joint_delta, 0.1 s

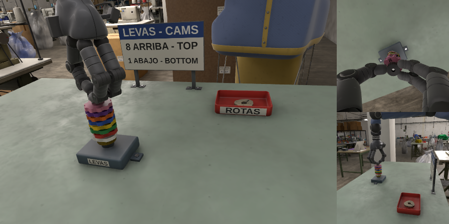R joints 109 20 -108 80 -82 19 69, 885 -80 144, 0 0 -100, 18 98 0, 22, tips 0 -24 158, 15 19 160, -15 22 160. Torso joints 624. Camera 1140 293 315, -70 -54 -46, -58 81 -8

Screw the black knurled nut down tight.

R484502528493480482741485t500508497i500494497m500492497
